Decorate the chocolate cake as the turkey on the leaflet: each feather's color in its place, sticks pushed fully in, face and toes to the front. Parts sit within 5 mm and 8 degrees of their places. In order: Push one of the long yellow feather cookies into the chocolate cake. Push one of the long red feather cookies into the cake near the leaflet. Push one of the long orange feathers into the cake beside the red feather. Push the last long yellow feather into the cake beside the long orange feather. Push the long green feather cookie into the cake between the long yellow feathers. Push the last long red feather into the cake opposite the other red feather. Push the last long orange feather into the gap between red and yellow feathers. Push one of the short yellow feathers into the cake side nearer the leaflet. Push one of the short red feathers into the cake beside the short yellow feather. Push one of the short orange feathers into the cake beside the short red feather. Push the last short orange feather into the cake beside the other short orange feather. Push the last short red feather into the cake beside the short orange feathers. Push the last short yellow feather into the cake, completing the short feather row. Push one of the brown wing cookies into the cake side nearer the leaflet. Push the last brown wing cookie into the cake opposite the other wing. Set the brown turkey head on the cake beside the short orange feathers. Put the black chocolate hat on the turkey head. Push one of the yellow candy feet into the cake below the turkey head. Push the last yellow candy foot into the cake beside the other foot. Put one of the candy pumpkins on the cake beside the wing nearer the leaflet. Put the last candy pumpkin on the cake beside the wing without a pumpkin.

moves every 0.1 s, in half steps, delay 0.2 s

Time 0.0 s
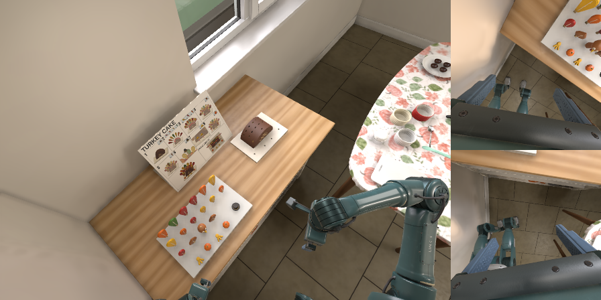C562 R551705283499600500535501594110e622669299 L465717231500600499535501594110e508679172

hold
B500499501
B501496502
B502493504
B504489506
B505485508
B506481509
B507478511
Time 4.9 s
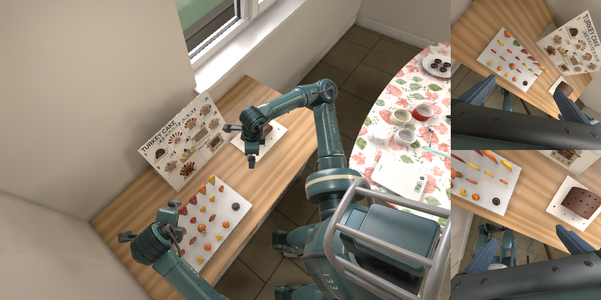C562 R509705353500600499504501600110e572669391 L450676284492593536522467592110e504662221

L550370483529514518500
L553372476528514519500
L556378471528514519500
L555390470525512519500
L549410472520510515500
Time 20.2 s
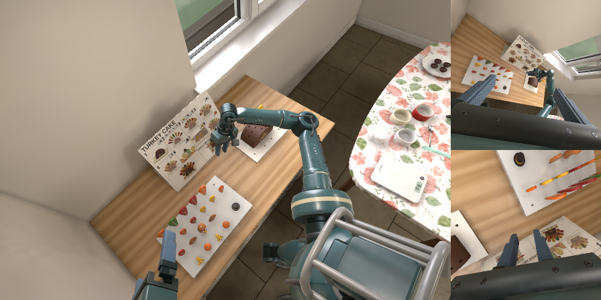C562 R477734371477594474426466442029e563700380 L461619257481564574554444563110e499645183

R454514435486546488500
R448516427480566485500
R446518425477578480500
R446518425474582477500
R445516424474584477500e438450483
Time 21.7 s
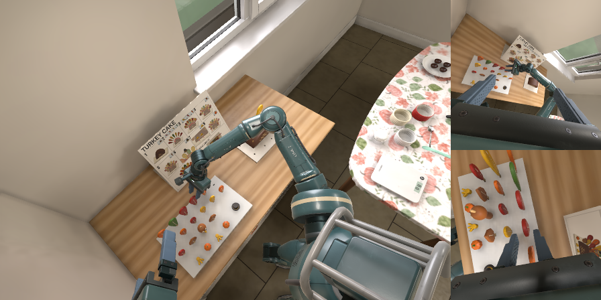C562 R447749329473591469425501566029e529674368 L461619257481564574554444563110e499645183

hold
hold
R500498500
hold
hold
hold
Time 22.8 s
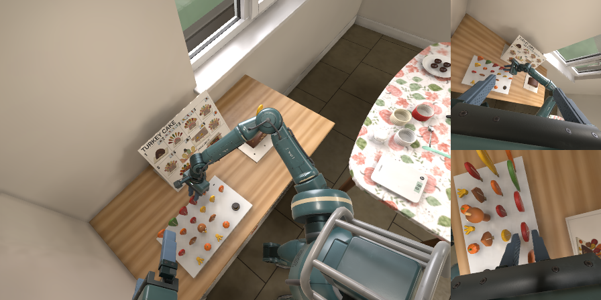C562 R445754326474592470425500566020e525672366 L461619257481564574554444563110e499645183

R493520495500500500494
R498508497500500500495
R502502499500500500497
R500502500501500502497
hold
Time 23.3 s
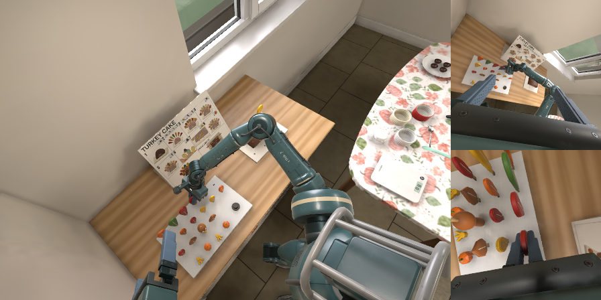C562 R443761324474592470425500566009e519672362 L461619257481564574554444563110e499645183

hold
hold
R498480501
R498460504
R493456511502500499500
R487466525503500498500
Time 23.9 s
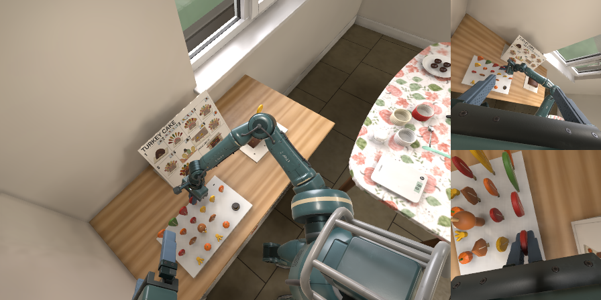C562 R443759324474592470425500566008e520671362 L461619257481564574554444563110e499645183

R488478553508500491500
R497488581516502485500
R525500600524502476500
R554506610532502470500e507490499
R576510616538502465500
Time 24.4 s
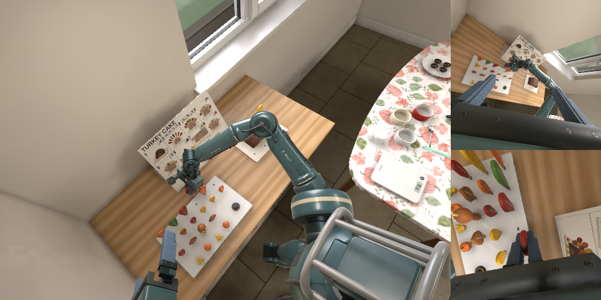C562 R441751335479595476425500567008e520669361 L461619257481564574554444563110e499645183

R587514617542502462500
R593514615543502458500
R593512612543502458500
R595512611543502461500
R597510607540500464500
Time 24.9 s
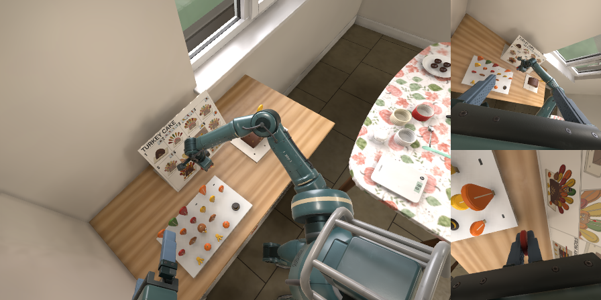C562 R460754366511599510427501568008e521665360 L461619257481564574554444563110e499645183

R593508595532500470500e507502505
R583504580526502477500
R564504556516500488500
R544506534508500494500
R524504517
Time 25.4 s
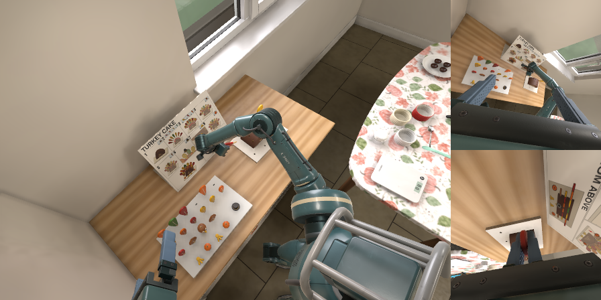C562 R484756393539583540428500569008e522664360 L461619257481564574554444563110e499645183

R507502505
hold
hold
hold
hold
hold
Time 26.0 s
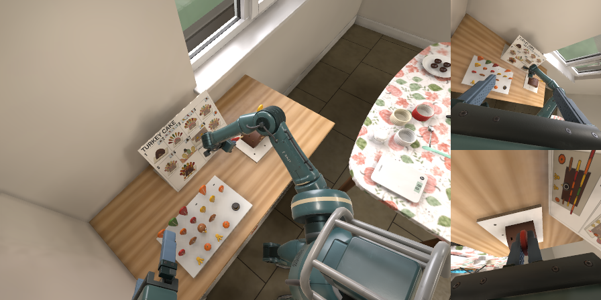C562 R491757397541581543428500569008e524664361 L461619257481564574554444563110e499645183

R500502500
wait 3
R500502503
R501504504
R501506507500498500500
R502508509
R502508509
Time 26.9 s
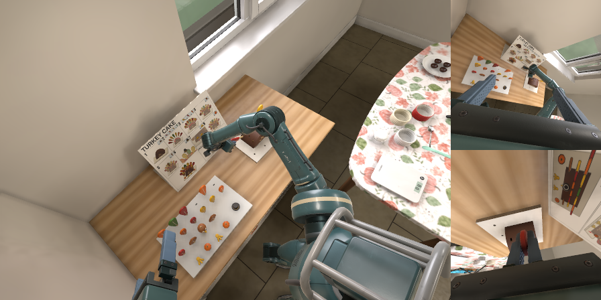C562 R490758398541581543428500569008e524664361 L461619257481564574554444563110e499645183

R503506508
R505504506
R508504507
R508506507
R505506506
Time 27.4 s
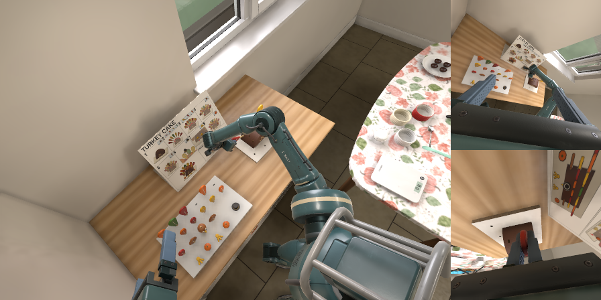C562 R491759400540581543427500569008e524665362 L461619257481564574554444563110e499645183

R505506506
R506506508
R508506507
R508506507
R508506507
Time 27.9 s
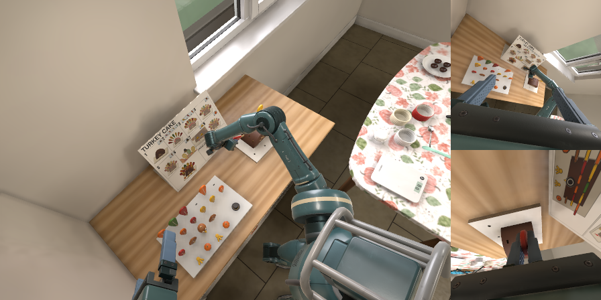C562 R493761402540581543427500569008e525666363 L461619257481564574554444563110e499645183

R506506508
R506506508
R506506508
R506506508
R505504506
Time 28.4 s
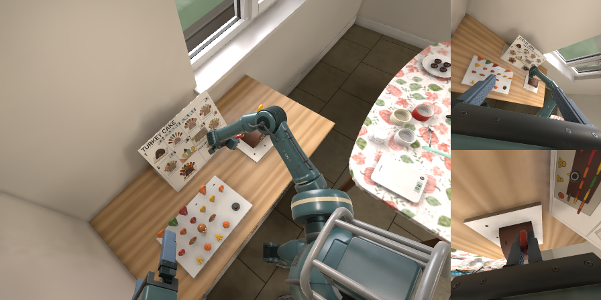C562 R495762404540581543427500569008e526667364 L461619257481564574554444563110e499645183

hold
hold
R500500500500500500521
hold
hold
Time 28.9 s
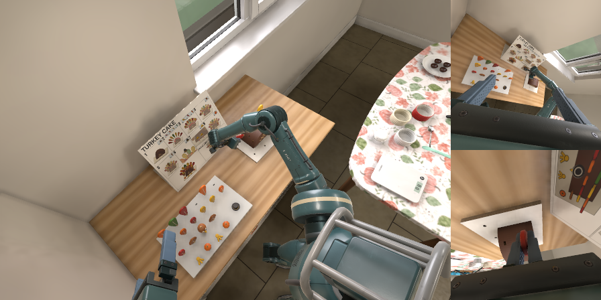C562 R496763405540581543427500569008e526667364 L461619257481564574554444563110e499645183

hold
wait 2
R499498498
R490480490
R480460478
R475456474
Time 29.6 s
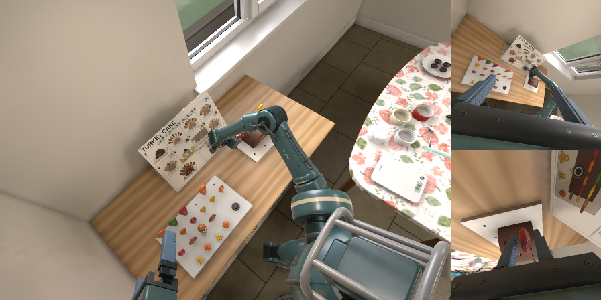C562 R496763405540581543427500569029e526667364 L461619257481564574554444563110e499645183

R473466475
R460482462492500506500
R447494442483500514500
R436490413470498523500
R434482389460496534500
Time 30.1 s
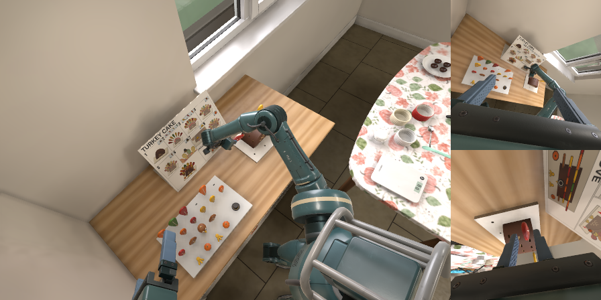C562 R489755398539582541427500569029e525663361 L461619257481564574554444563110e499645183

R432474378455496540500e551498526
R434472377452496543500
R434470374451496544500
R437470374452496543500
R443474385460496537500
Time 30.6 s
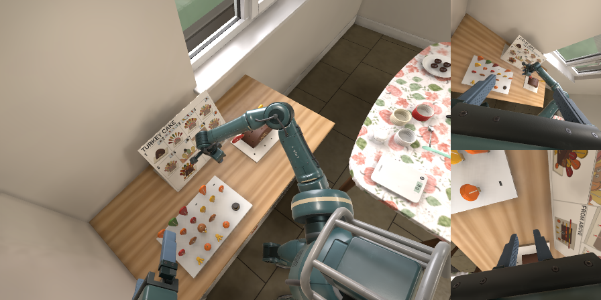C562 R471750369510599509425501566029e533662365 L461619257481564574554444563110e499645183

R450484404471496528500
R465504433484498515500
R478518459492500506500
R490516480
hold
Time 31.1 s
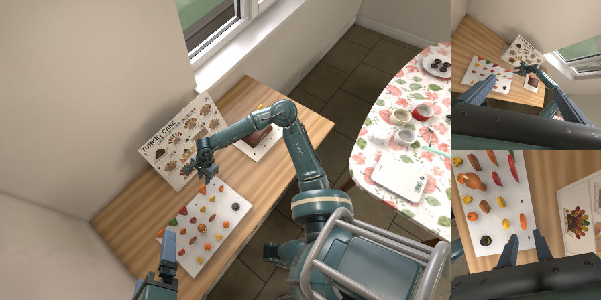C562 R458745342483596479423500563029e536665368 L461619257481564574554444563110e499645183

hold
hold
R495520497501502502494
R491540492501506502500
R491552489501504502494e472514494
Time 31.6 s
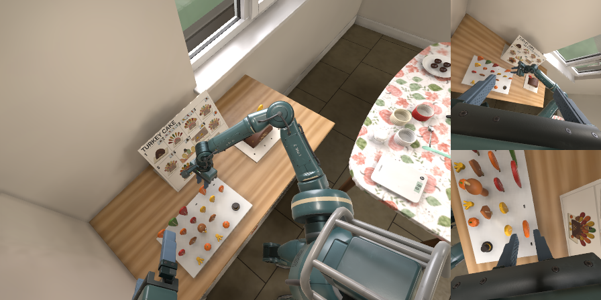C562 R456747339482596477423500564029e534665367 L461619257481564574554444563110e499645183

R490550490500502500500e473518495
R492536493500500500494e479514496
R496520495
R498508497500500500496
R499502498500500500500
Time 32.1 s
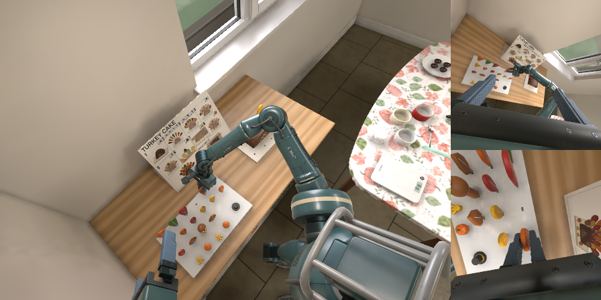C562 R454758337481596478424500565013e528668365 L461619257481564574554444563110e499645183

R500500500500500500497
hold
hold
R500478500
R502458503
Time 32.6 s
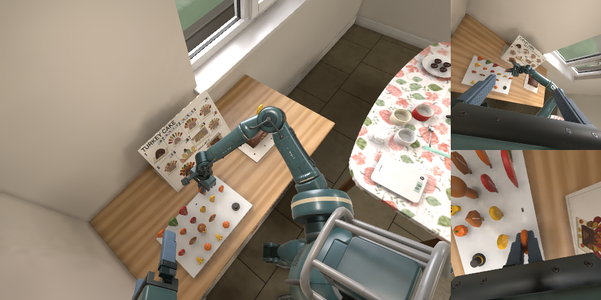C562 R454759336481596478424500565008e527668365 L461619257481564574554444563110e499645183

R511452514502500499500
R525460531505500496500
R547466560510500490500
R568472587518502484500e555494518
R582476604524502476500e555492515
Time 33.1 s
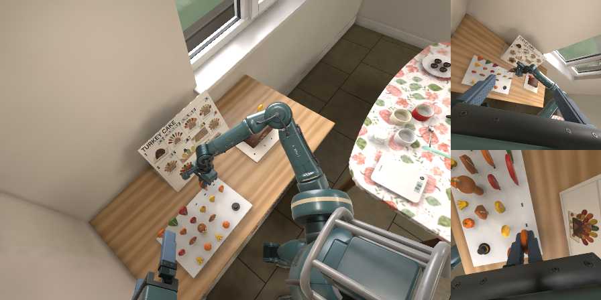C562 R457749341483597481424500565008e533665366 L461619257481564574554444563110e499645183

R589478613529502472500
R590480618532504470500
R588482619534504468500
R585484621532502470500
R579488623531502471500
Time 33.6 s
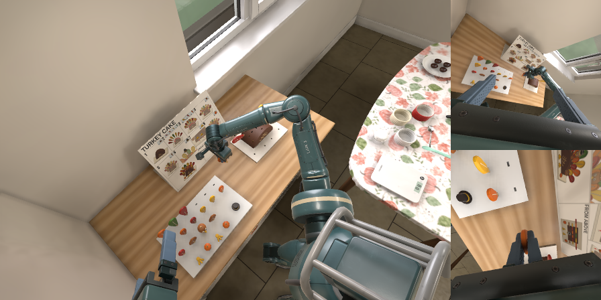C562 R479743370505600505426500567008e546662370 L461619257481564574554444563110e499645183

R560498618527502476500
R538510607521502481500
R522522580514502489500
R514526553508500494500
R505518526503500498500
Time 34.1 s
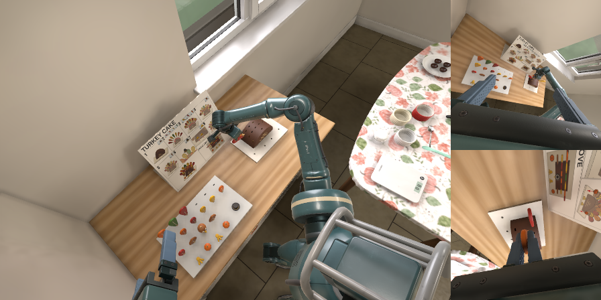C562 R495743400526593526427500569008e548660369 L461619257481564574554444563110e499645183

hold
hold
hold
hold
R501500502
R504502502503500500500
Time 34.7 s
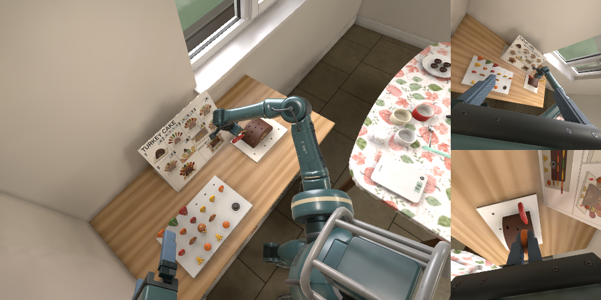C562 R496746405527592528428500569008e546663370 L461619257481564574554444563110e499645183

R504504502
R502504503
R502506503
R504510505
R505510506
